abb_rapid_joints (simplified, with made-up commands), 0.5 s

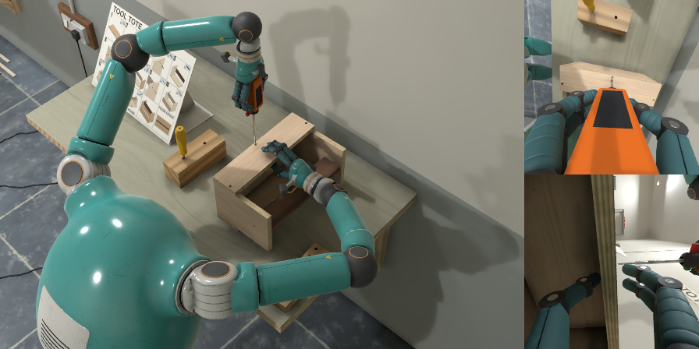R joints 93 59 -84 92 20 40 59, 524 35 174, -2 100 1, 0 -1 100, 29, tips 0 -24 146, 12 23 146, -12 23 146. L joints 149 49 -97 70 -52 100 60, 519 86 351, 0 -1 -100, 99 16 0, 35, tips 0 26 144, 12 -26 146, -12 -26 146. Torso joints 417. Base. Camera -410 -891 1605, 46 47 -76, 69 -72 -3
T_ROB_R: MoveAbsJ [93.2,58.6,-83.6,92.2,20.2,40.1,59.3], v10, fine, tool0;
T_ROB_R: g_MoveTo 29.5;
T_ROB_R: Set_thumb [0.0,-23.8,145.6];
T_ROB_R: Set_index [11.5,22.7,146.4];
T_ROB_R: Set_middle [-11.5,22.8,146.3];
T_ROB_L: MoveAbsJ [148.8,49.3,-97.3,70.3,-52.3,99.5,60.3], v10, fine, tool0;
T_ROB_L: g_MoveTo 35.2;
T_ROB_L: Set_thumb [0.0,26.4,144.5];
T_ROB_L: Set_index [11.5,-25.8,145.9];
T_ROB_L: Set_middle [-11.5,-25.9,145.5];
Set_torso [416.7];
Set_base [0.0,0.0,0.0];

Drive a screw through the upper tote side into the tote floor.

T_ROB_R: g_MoveTo 29.9;
T_ROB_R: Set_thumb [0.0,-24.5,145.6];
T_ROB_R: Set_index [11.5,23.0,146.0];
T_ROB_R: Set_middle [-11.5,22.9,146.2];
T_ROB_L: MoveAbsJ [148.3,49.7,-97.4,71.6,-52.6,98.6,60.7], v20, fine, tool0;
T_ROB_L: g_MoveTo 19.9;
T_ROB_L: Set_thumb [0.0,-9.8,127.3];
T_ROB_L: Set_index [11.5,2.2,136.0];
T_ROB_L: Set_middle [-11.5,4.1,133.9];
